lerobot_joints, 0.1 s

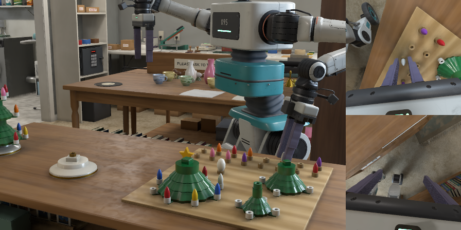R joints 114 44 -94 109 -69 97 -114, 404 -176 1032, 0 0 -100, 0 -100 0, 128. L joints 93 137 -118 137 -108 60 -10, 188 452 795, 25 -5 -97, 21 98 0, 28. Torso joints 328. Base. Camera 955 1465 1203, -37 -90 -23, -92 38 0
{"right_j1.pos": 114.3, "right_j2.pos": 43.7, "right_j3.pos": -93.5, "right_j4.pos": 109.3, "right_j5.pos": -69.0, "right_j6.pos": 96.6, "right_j7.pos": -113.7, "right_grip.pos": 100, "left_j1.pos": 92.7, "left_j2.pos": 137.0, "left_j3.pos": -117.7, "left_j4.pos": 137.2, "left_j5.pos": -108.3, "left_j6.pos": 59.6, "left_j7.pos": -9.7, "left_grip.pos": 22, "t1.pos": 328.0, "forward.pos": 0.0, "left.pos": 0.0, "turn_left.pos": 0.0}

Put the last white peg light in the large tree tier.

{"right_j1.pos": 114.3, "right_j2.pos": 43.7, "right_j3.pos": -93.5, "right_j4.pos": 109.3, "right_j5.pos": -69.0, "right_j6.pos": 96.6, "right_j7.pos": -113.7, "right_grip.pos": 100, "left_j1.pos": 92.8, "left_j2.pos": 137.0, "left_j3.pos": -117.7, "left_j4.pos": 137.3, "left_j5.pos": -108.3, "left_j6.pos": 59.7, "left_j7.pos": -9.7, "left_grip.pos": 7, "t1.pos": 328.0, "forward.pos": -0.1, "left.pos": 0.0, "turn_left.pos": 0.0}
